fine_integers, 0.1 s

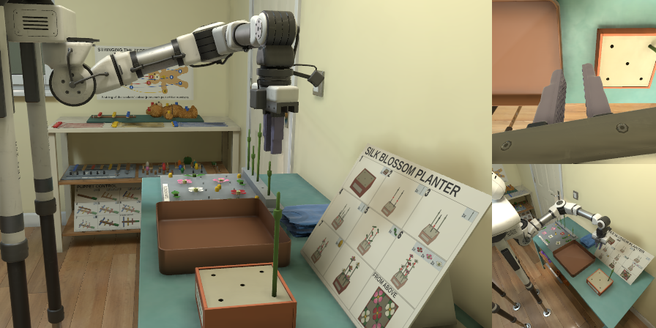R 663 -350 283, 1 1 -100, 23 -97 0, 20. Base. Camera 434 -1248 466, 19 95 -23, 98 -19 2
66279,-35019,28276,-31146,-3645,-193,1959,0,0,0

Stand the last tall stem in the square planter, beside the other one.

67216,-29590,28566,-31104,-3840,-167,1959,-6,3,0
